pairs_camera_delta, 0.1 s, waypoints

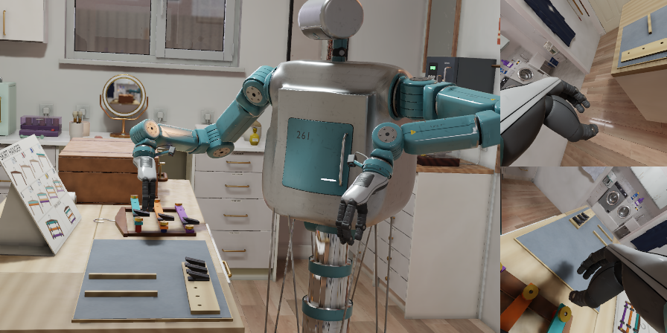R -295 110 1975, -8 99 15, 18 16 -97, 35, tips 15 22 124, 24 72 125, 6 72 125. L 217 147 1454, -5 99 15, 59 -9 81, 34, tips 15 -22 124, 23 -72 125, 7 -72 125. Base. Camera 530, 5 -99 -15

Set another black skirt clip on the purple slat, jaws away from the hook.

R: position x=+40 y=+16 z=-89 rotation rx=+0.3 ry=+0.2 rz=-1.7 grip=-1 thumb thumb_x=+0 thumb_y=+0 thumb_z=+0 index index_x=+0 index_y=+0 index_z=+0 middle middle_x=+0 middle_y=-1 middle_z=+0 | L: position x=-1 y=+1 z=+0 rotation rx=+0.0 ry=+0.5 rz=+0.1 grip=+1 thumb thumb_x=+0 thumb_y=+1 thumb_z=+0 index index_x=+1 index_y=+1 index_z=+0 middle middle_x=+0 middle_y=+0 middle_z=+0 | base forward=+0 left=+0 turn_left=+0.0
